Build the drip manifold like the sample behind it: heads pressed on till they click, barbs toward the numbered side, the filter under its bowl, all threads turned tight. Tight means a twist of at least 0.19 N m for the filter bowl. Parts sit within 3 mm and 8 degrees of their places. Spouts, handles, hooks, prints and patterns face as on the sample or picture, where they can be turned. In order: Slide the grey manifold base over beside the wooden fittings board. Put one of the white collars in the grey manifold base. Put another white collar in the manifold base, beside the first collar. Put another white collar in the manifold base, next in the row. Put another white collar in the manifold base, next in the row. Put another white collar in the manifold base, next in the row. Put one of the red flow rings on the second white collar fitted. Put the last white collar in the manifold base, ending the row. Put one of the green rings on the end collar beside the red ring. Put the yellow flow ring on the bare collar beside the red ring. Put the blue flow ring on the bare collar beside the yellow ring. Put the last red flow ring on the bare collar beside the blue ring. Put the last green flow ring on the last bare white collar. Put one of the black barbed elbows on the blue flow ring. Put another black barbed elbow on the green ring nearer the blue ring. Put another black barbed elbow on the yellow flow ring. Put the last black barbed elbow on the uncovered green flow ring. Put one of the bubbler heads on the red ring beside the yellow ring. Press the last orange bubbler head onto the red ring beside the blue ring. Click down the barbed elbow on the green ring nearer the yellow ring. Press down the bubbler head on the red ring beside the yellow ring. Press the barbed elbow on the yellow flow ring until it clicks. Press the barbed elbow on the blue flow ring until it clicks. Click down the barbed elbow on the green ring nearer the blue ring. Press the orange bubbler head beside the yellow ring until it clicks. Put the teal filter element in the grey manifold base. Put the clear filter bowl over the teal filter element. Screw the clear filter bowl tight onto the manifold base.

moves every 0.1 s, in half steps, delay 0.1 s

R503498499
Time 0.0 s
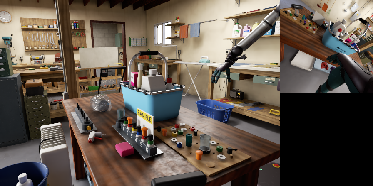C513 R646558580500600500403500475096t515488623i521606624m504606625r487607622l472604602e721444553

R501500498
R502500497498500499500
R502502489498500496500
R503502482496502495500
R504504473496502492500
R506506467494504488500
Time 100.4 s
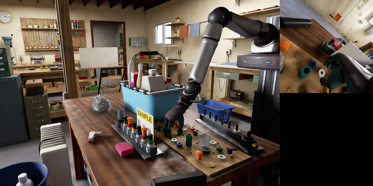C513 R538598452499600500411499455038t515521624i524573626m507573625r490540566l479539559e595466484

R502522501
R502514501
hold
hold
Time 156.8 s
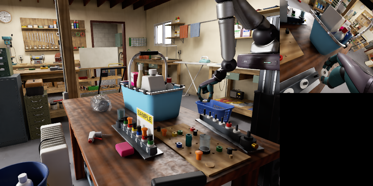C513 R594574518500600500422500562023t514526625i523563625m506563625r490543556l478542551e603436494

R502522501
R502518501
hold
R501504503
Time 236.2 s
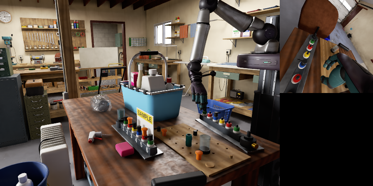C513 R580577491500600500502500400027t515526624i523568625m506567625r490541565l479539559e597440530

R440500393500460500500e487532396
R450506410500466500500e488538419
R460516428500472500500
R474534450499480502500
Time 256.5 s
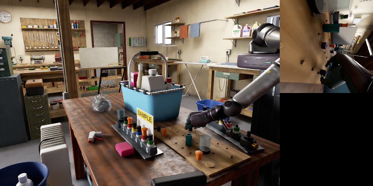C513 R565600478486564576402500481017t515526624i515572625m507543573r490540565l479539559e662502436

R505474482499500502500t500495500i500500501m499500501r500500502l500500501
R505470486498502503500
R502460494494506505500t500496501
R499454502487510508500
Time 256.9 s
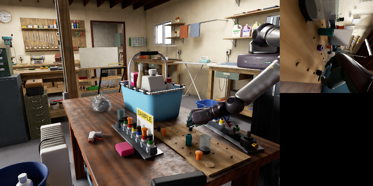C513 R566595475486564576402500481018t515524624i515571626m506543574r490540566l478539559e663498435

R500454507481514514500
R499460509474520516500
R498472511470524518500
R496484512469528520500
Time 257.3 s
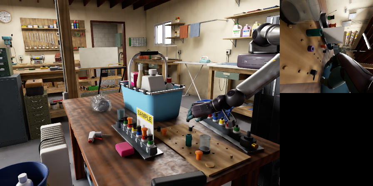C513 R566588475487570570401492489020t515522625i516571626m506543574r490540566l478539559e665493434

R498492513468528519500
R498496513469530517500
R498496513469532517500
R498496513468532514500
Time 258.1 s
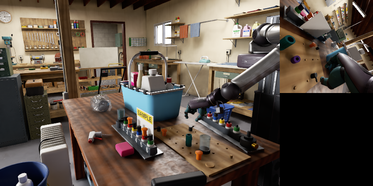C513 R565586478491590544408476531020t515522625i516571626m506543574r490540566l478539559e662488434

R498498513470536508500
R498498513471536507500
R498498513471536504500
R498498513469536503500
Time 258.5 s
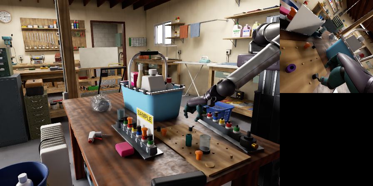C513 R565586479495596529418479554020t515522625i516571626m506543574r490540566l478539559e655483434

R498498513470536501500
R498498513473536501500
R498496511476532500500e445458523
R498498511480528498500e450460524
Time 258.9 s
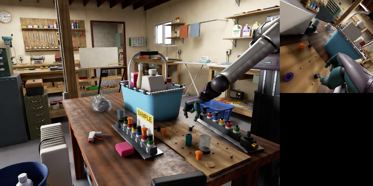C513 R564586480498599512432489573020t515522625i516571626m506543574r490540566l478539559e646475437

R499498509482522497500
R500498507487516498500
R501498506493510500500
R501498503496506499500
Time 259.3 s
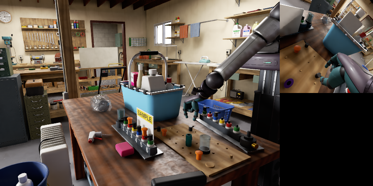C513 R564586481500600502444499583020t515522625i516571626m506543574r490540566l478539559e639469441

hold
hold
hold
hold
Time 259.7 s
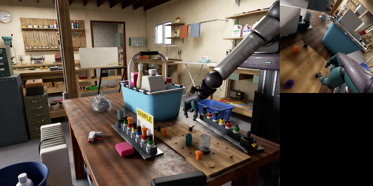C513 R564586481500600500446500584020t515522625i516571626m506543574r490540566l478539559e637468442

Rt500497501i500505501m500501504
Rt500486502i501515502m499505523
Rt500477501i504523501m499527544
Rt500475498i505524498m500552543
Rt500482497i505515497m501550525
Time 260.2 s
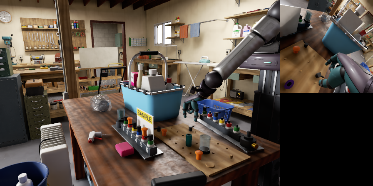C513 R564586481500600500446500584045t515509627i517587628m505549601r490540566l478539559e637468442

Rt500487497i504510497m501531506
Ri503507498m501515500
Rm500509500
hold
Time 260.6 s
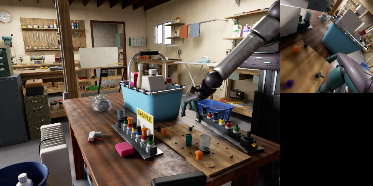C513 R564586481500600500446500584096t515488623i523602626m506601625r490540566l478539559e637468442

hold
R501498503t500511502i500494501m500494500
R502496504t500517502i500488501m500488500
R503494502500502500500i500487501m500489500
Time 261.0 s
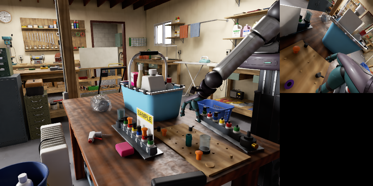C513 R564586481500600500446500584096t515490624i524604625m506604626r490540566l478539559e637468442

R506494502t500510500i500489500m500489500
R506500502500504500500t500509500i500489500m500488500
R506510502500504500500t500511500i500490500m500488500
R503524502t500510500i500490500m500488500
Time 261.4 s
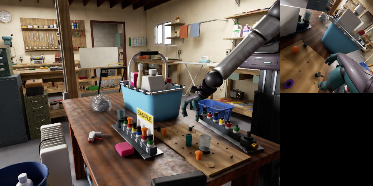C513 R565586481500600500447500585061t515509625i524585626m506586626r490540566l478539559e638468441

R502534501t500509500i500489500m500488500
R501536503t500508500i500488500m500487500
R501532503t500509500i500494500m500494500
R501522503t500504500i500495500m500495500
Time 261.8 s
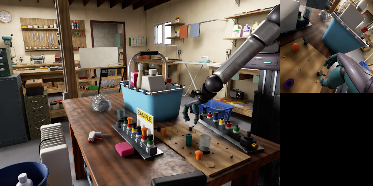C513 R565591481500600500448500585035t515521625i524571626m506571626r490540566l478539559e637472441

R501512503t500501499i500498499m500499499
Rt500505499i500495499m500496499r500500499
Rt500501500i500499500m501500500r499500500
Rt500505499i500498500m500498500r500500499
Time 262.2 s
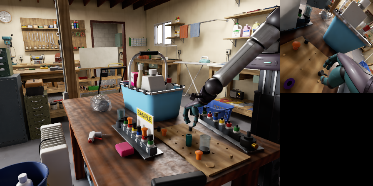C513 R565594481500600500448500585028t515525624i524567625m506568625r490540566l478539559e637475441

Rt499500500i500501500m500501500r500500501
Rt500499500r500500501
Rt500499500
hold
Rm500499500r500500499
R502498501
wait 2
R501506503
R501512503500498500500
R501522503500496500500
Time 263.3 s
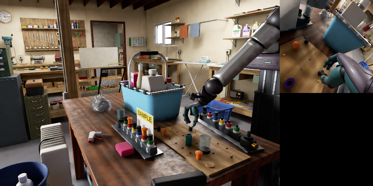C513 R565594480500600500448500585026t515527624i524567625m506567625r490540566l478539559e637475441

R501526503
R501526503
R501520503
hold
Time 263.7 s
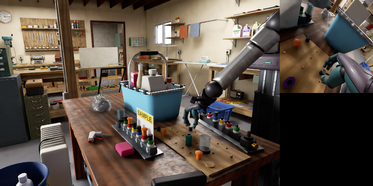C513 R565597481500600500447500584026t515527624i524567625m506567625r490540566l478539559e636479441

hold
R502500501
R502500501
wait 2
R501500503t500504500i500496500m500496500
R499502502
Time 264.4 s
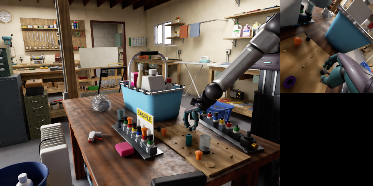C513 R565600481500600500446500584026t515527624i524567625m506567625r490540566l478539559e636480441

Ri500496500m500496500
Rt500503500i500496500m500496500
Rt500503500i500496500m500496500
R501498503t500503500i500496500m500495500
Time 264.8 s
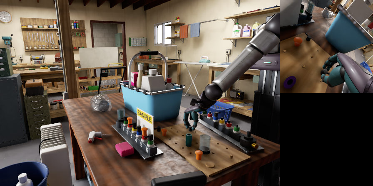C513 R565600481500600500446500584016t515531624i524562625m506562625r490540566l478539559e636481441

Rt500498500i500495500m500501500
Rt500501500i500499500m500499500
R501496503t501507498i499499499m500498498r500500499l501500499
R501488503t501511498i499499499m500496499r500500497l501500497
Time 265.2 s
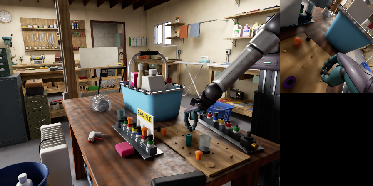C513 R565600481500600500446500584015t515530624i524559626m506560625r490540566l478539559e636480441

R503470502t501507498m500497499
R508450503500502500500t500507498i500496499m500496499r500500497l501500497
R523430501500506500500r500500497
R540414501500512500500m500496498l500500498
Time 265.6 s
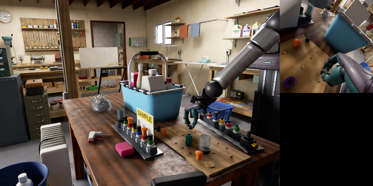C513 R565596481500600500447500585013t515533624i524560625m506560625r490540563l479539556e637477441

R567408502500520500500r500500497l500500498
R590412504500528500500t501507498l500500498
R610424503500532500500t501508498r500501497l500501498
R617438503500536500500t501510497i499496498m500495498
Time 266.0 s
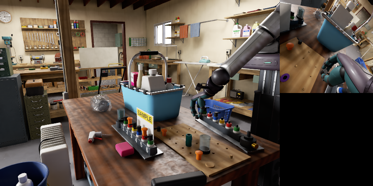C513 R573583481500600500453500588012t515533624i524560625m506560625r490540560l479539554e646463439

R617456503500536500500i499495498l500501499
R608470502500532500500t501511497m500494498r500501499l500501499
R591484502501528498500l500501499
R572492501499522497500l500501499
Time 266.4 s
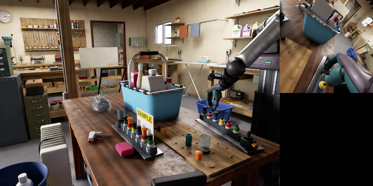C513 R594572481499600500475500597012t515533624i524559625m507560625r490541557l478541552e660454439

R549498502499516497500r499501499
R532502503
R517508504500504500500
R508514503
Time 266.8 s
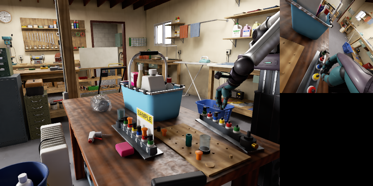C513 R604572481500600500485500599012t515533624i524559625m507560625r490542556l478542551e665452439

R502520504
R499520502
R499516502
R502510501
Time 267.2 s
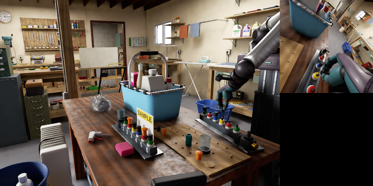C513 R605575481500600500486500599012t515533624i524559625m507560625r490542556l478542551e665454438

hold
R501502503
R501500503
hold
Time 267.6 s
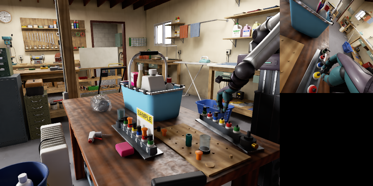C513 R605576481500600500486500599012t515533624i524559625m507560625r490542556l478542551e665455438

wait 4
R500510500502504497500
R501520498505508493500
R501528498506510492500
R502530501505508493500
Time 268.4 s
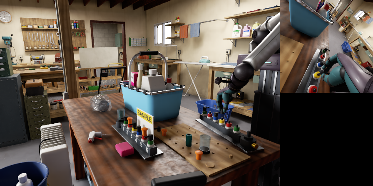C513 R605577480501600501487499599012t515533624i524559625m507560625r490542556l478542551e664457437

R502526501
R502522501
R502520501
R501518503
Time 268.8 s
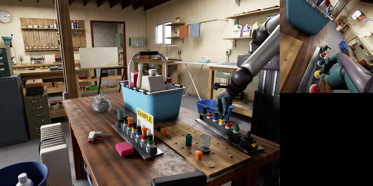C513 R606582480504600503491497600012t515533624i524559625m507560625r490542556l478542551e661462436

R501514503
hold
hold
hold
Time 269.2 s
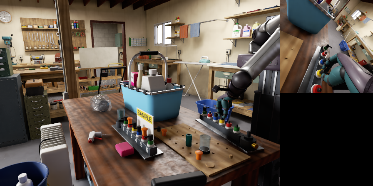C513 R606585480504600503491497600012t515533624i524559625m507560625r490542556l478542551e660464436

Rt501508498i499496499m499495498r500501499
R499500502t500503499i500499499m500498499r500501500
Rt500499500i500501500m500501500r500499500
Rt500497500i500503500m500503500r500499500
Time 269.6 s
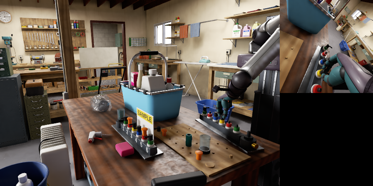C513 R606585480504600503491497600012t515533624i524560625m506560625r490543556l478542551e660464436

R501494503t500495500i500505500m500505500
R501486503t500494500i500506500m500507500r500500503l500498504
R501472503t500497500m500505500r500499503l500499503
R496460502r500499507l501498505
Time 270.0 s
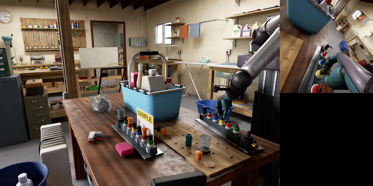C513 R605584480504600503491497600023t515528624i524565625m507565625r490541557l478541552e660463436

R481458504499500502500l501500503
R461466504r500500504l500500503
R431478506498498503500r500500502l500500502
R403490506498496503500r500500502
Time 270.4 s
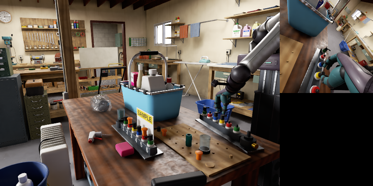C513 R604579480504600503491497600026t515527624i524567625m506568625r490540563l478540557e660459437

R382496506497494505500l501500501
R368498508497492505500l501500501
R362498509497492505500
R359498510497492505500
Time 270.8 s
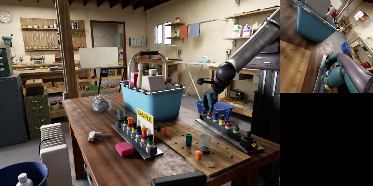C513 R584577481502600501488499599026t515527624i524567625m506568625r490540566l479540559e648461439

R359498507498494503500
R359498507499494502500
R359498507499494502500
R361500508499492502500
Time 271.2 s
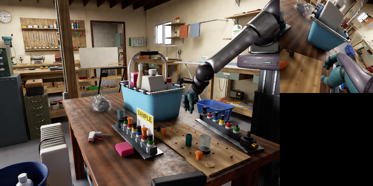C513 R559577481500600500484500599026t515527624i524567625m506568625r490540566l479539559e633467444

R366500507499492502500
R376500507
R396506506499494502500
R416518505
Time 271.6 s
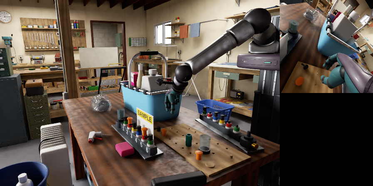C513 R536577482500600500480500598026t515527624i524567625m506568625r490540566l479539559e618475453

R443536505
R463552504
R482560502500498500500
R492562502
